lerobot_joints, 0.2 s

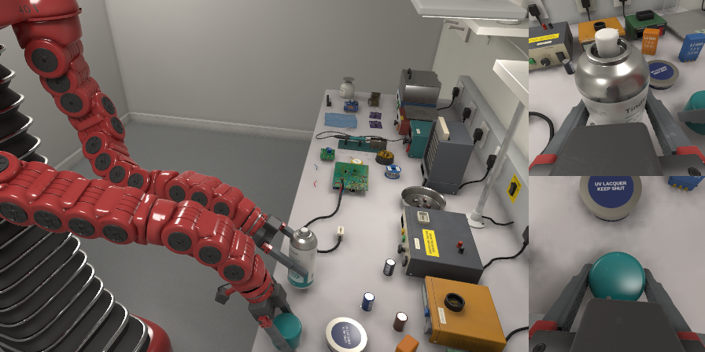R joints 9 24 -12 2 -10 -18 6, 807 -63 878, 45 8 -89, 16 -99 0, 66. L joints 25 8 -26 16 -32 -12 -16, 805 87 949, 89 -6 -45, -7 -100 0, 66. Torso joints 755. Camera 921 -526 1601, -29 78 -55, 94 34 0
{"right_j1.pos": 9.2, "right_j2.pos": 24.2, "right_j3.pos": -11.7, "right_j4.pos": 1.7, "right_j5.pos": -9.6, "right_j6.pos": -18.0, "right_j7.pos": 6.1, "right_grip.pos": 82, "left_j1.pos": 25.1, "left_j2.pos": 8.0, "left_j3.pos": -25.9, "left_j4.pos": 16.1, "left_j5.pos": -32.2, "left_j6.pos": -11.6, "left_j7.pos": -15.7, "left_grip.pos": 82, "t1.pos": 754.9}

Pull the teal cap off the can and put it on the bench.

{"right_j1.pos": 5.6, "right_j2.pos": 25.0, "right_j3.pos": -9.4, "right_j4.pos": 0.1, "right_j5.pos": -7.8, "right_j6.pos": -16.5, "right_j7.pos": 6.1, "right_grip.pos": 65, "left_j1.pos": 25.0, "left_j2.pos": 7.9, "left_j3.pos": -26.0, "left_j4.pos": 16.2, "left_j5.pos": -32.1, "left_j6.pos": -11.6, "left_j7.pos": -16.0, "left_grip.pos": 65, "t1.pos": 755.1}
